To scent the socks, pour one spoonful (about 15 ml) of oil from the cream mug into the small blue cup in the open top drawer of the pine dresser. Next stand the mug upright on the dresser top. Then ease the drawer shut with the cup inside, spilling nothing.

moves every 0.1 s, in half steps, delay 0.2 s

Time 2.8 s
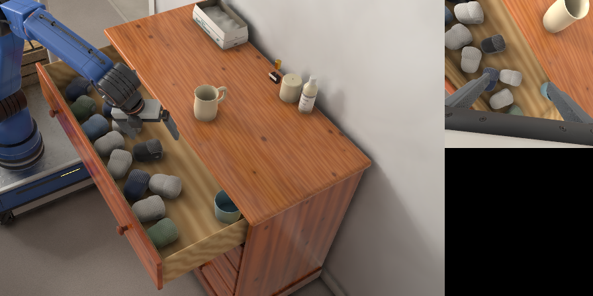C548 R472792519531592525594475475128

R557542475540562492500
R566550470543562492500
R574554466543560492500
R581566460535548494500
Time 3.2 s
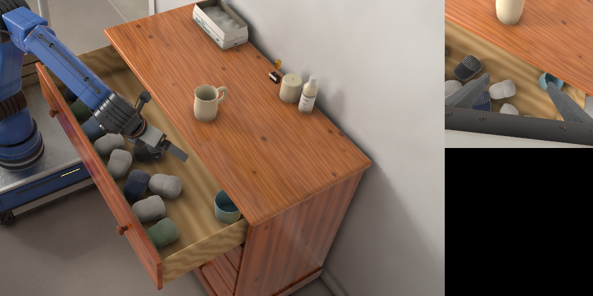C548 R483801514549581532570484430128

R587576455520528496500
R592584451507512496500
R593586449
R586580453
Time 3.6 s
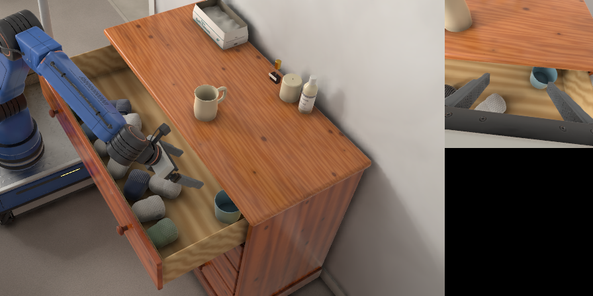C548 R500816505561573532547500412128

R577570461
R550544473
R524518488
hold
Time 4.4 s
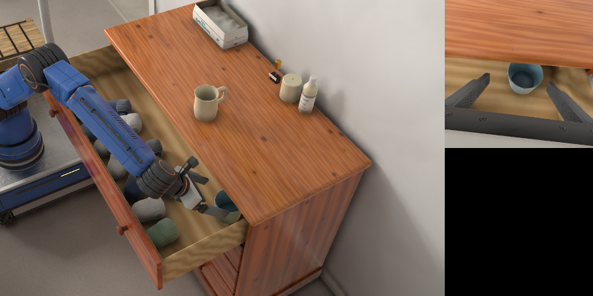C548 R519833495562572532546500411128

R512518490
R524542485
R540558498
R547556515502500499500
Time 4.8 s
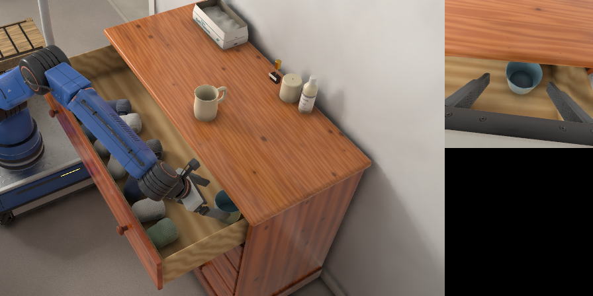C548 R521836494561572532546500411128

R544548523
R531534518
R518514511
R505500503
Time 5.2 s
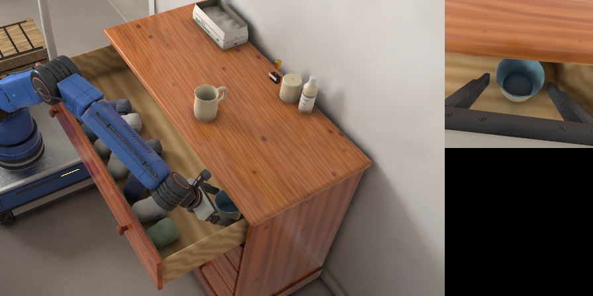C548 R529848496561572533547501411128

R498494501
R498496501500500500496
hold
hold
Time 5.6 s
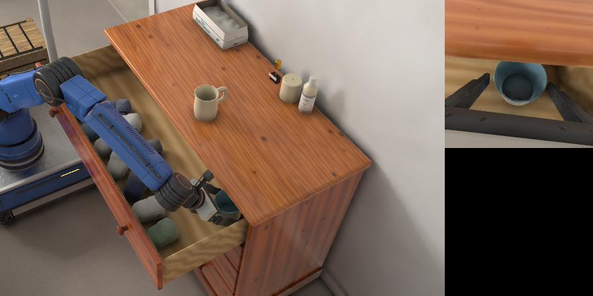C548 R531850497562572533547500411128

hold
R498496501500500500496
hold
R498496501500500500496
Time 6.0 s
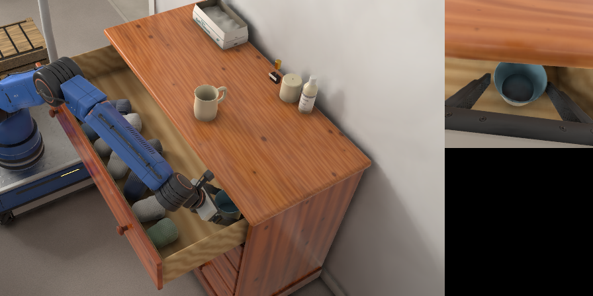C548 R531850497561572533547501411120

hold
R498494501500500500496
hold
R500494500500500500496
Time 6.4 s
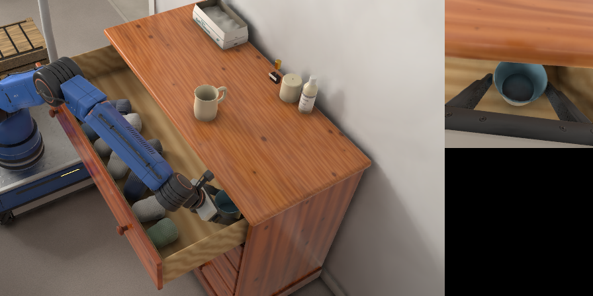C548 R531850497561572533547501411112

R500496500
R498496501500500500496
R498496501
R498496501499500498496
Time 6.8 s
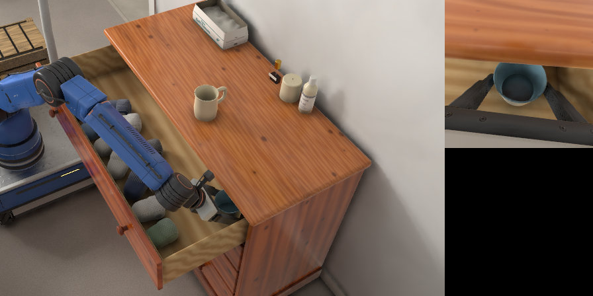C548 R531849497561572533547501411104

hold
R498494501500500500496
hold
R500496500500500500496
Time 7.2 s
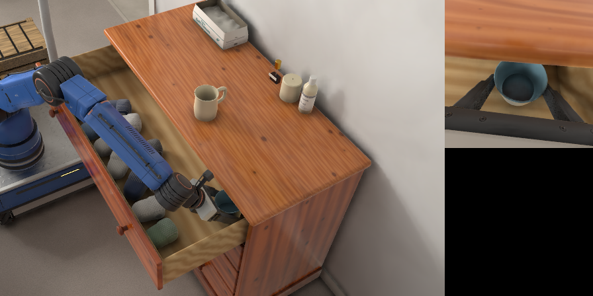C548 R531850497562572533547500411096

hold
R498496501500500500496
hold
R498496501500500500496
hold
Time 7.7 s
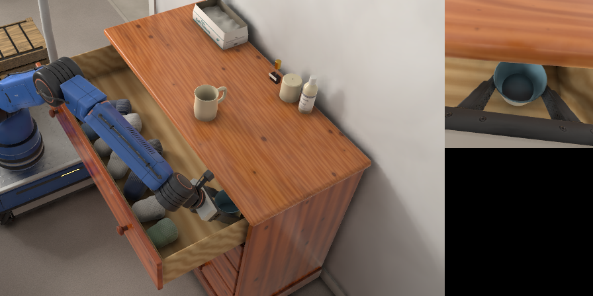C548 R531849497561572533547501411092

hold
hold
hold
R498494501
R498492501
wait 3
R492490499
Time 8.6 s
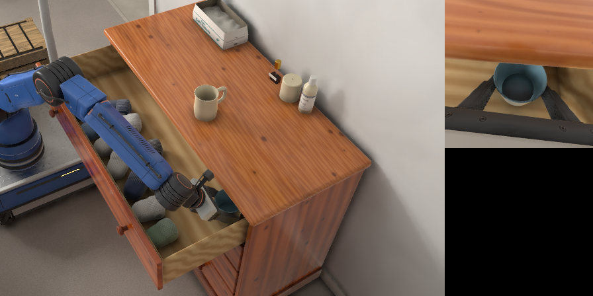C548 R531849497561572533547501411092

R483486499
R471486496
R463492497
R461496497
R465496496
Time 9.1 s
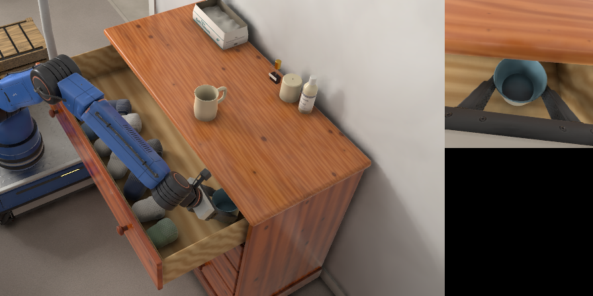C548 R528848496562572533547500411092

R473500496
R482506500
R490504501
hold
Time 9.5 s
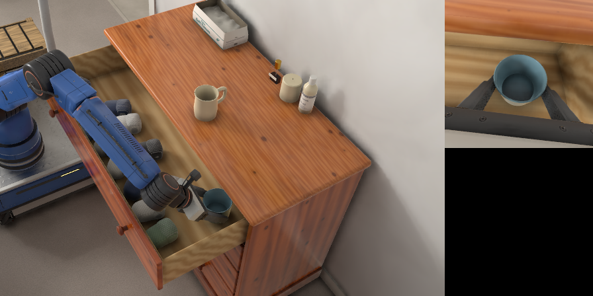C548 R521848495562572533546501411092

hold
hold
R498496501500500500537
hold
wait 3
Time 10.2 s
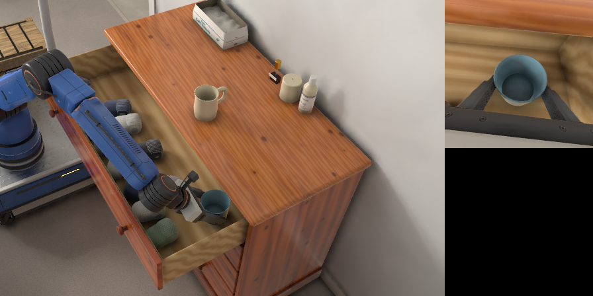C548 R520849495561572533547501411092

hold
hold
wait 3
R473464486
R447428477500500497500
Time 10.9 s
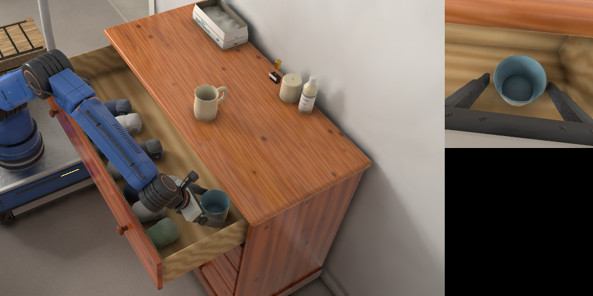C548 R520849495561572533547501411128

R434394488501498486500
R442386518506498474500
R453376543509500461500
R461374562511502454500
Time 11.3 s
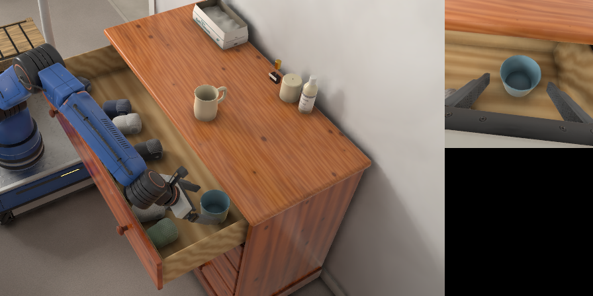C548 R513840492563571533547500411128

R465374569511508454500
R466378574511512457500
R467402588509516461500
R469432605510520465500
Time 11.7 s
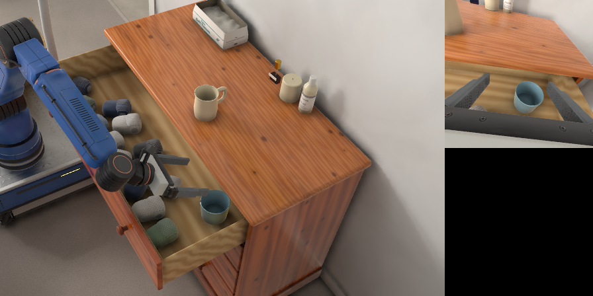C548 R503813503582545535543492410128

R470458620509524471500
R471474624509528477500
R470486625510528484500
R470488625509530489500
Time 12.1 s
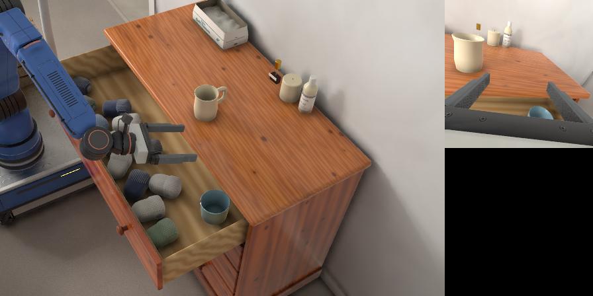C548 R496798524595520524527489404128

R470488625510530494500
R469490624510530499500
R470494610510528505500
R476494592508522506500
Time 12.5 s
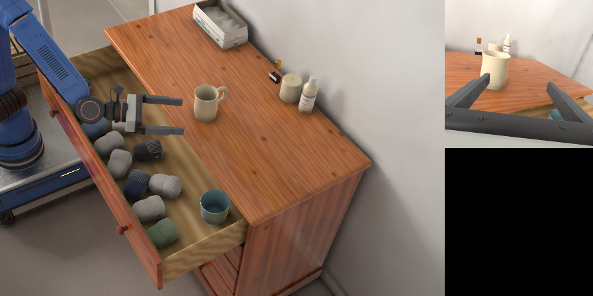C548 R489796549599510504505494400128

R486496554505512503500
R494496521
R498498501501500502500
hold
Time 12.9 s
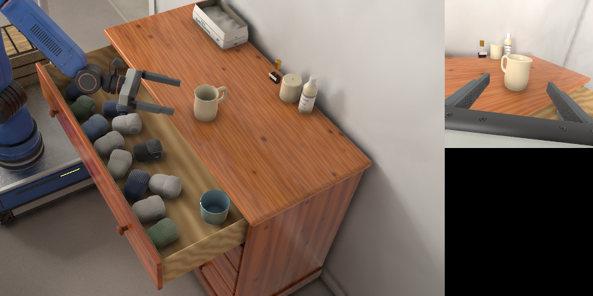C548 R484795568598513489489499401128

hold
R524500501
R550504500
R571508497
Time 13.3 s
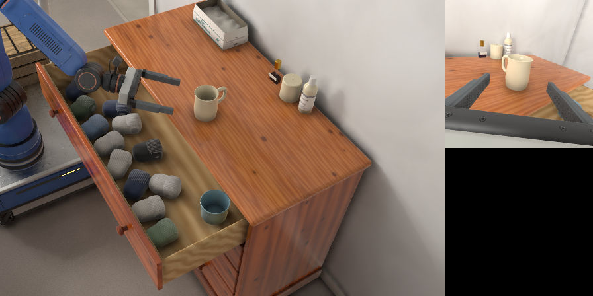C548 R484796568598514489488500401128

R578506496
R580506492
R574506492
R560504494
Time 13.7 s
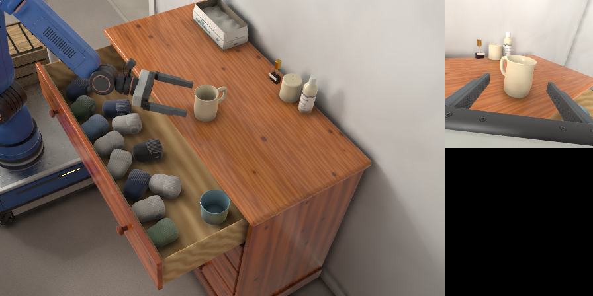C548 R497797567598514489488500401128

R546502495
R524500498
hold
hold
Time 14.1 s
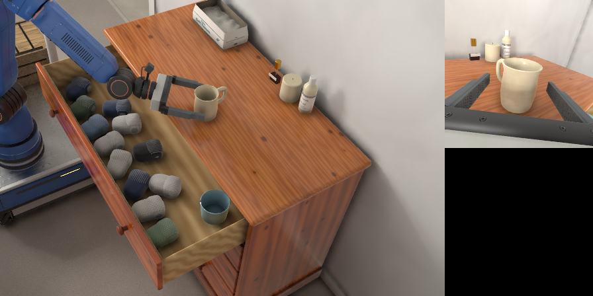C548 R510799566598514489489500401128

R498496501500502500460
R498496501500502500460
R498496501500500500460
hold
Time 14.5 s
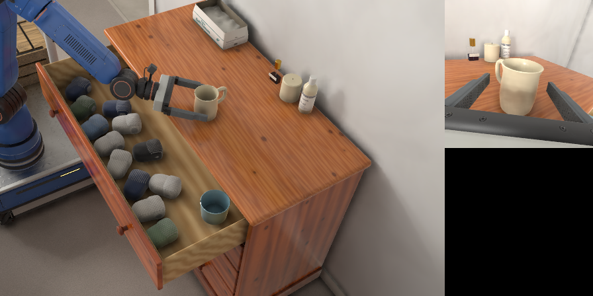C548 R511799565598514489489500401128

R498496501500500500460
R498496501500500500460
R498496501500500500460
R498496501500500500490
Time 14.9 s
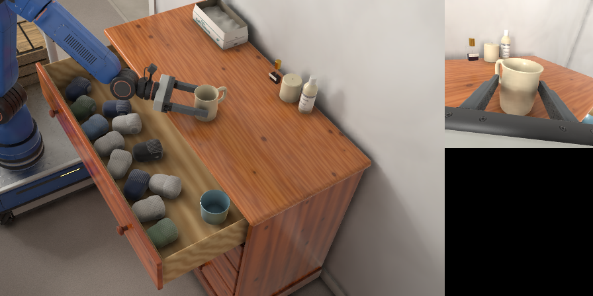C548 R511799565598514488488500401080

R498496501500500500490
R498496501500500500490
hold
hold
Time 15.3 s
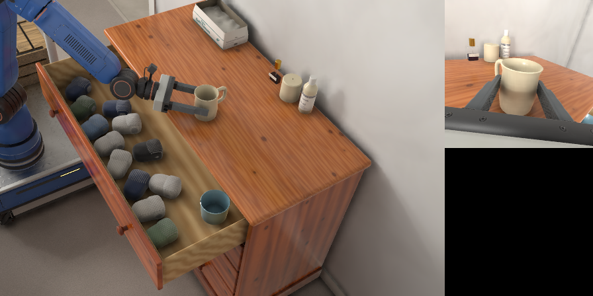C548 R511799565598514488488500401077

hold
hold
R497468497
R496438493
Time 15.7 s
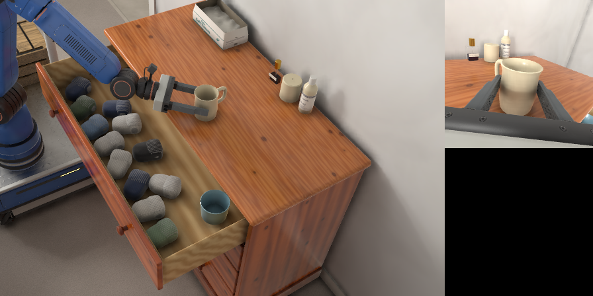C548 R511799565598514488488500401077

R492410481500498500500
R487408466
R479434439500494503500
R473470415498490507500
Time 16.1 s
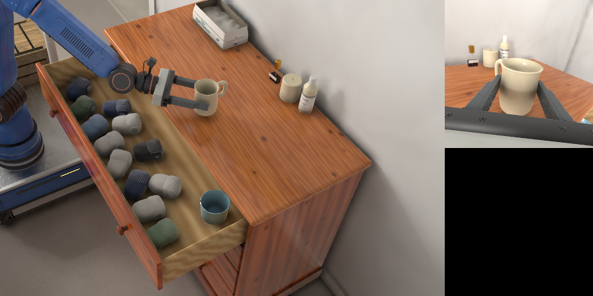C548 R511792564598515488488500401077

R467494399499488508500
R466498398501488510500
R466496398499488511500
R466498398499488511500
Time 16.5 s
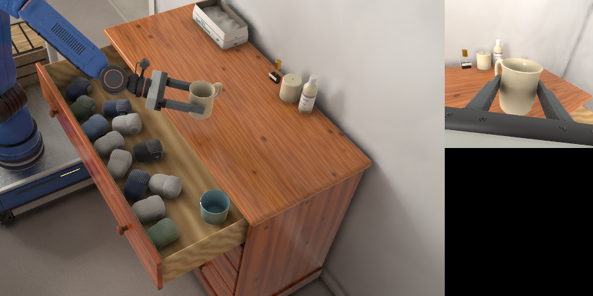C548 R506782547598519495495499400077

R467498399499490511500
R467496399499490508500
R467496399499490508500
R467496399499488508500
